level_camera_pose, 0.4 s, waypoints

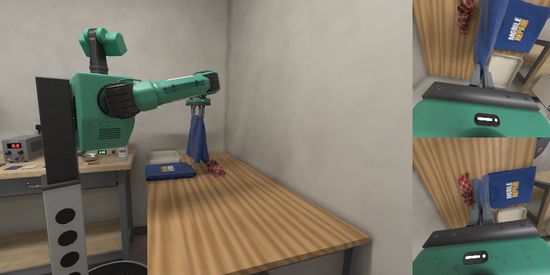R -31 58 1318, 0 100 0, -95 0 -30, 8. L -101 58 1539, 0 100 0, -95 0 -30, 7. Base. Camera 477, 0 15 99, 100 -1 0
R492514579500600500405500470008 L475514635500600500405500470007 B500500500

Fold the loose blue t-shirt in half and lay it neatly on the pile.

R492514579500600500404500470005 L475514635500600500405500470006
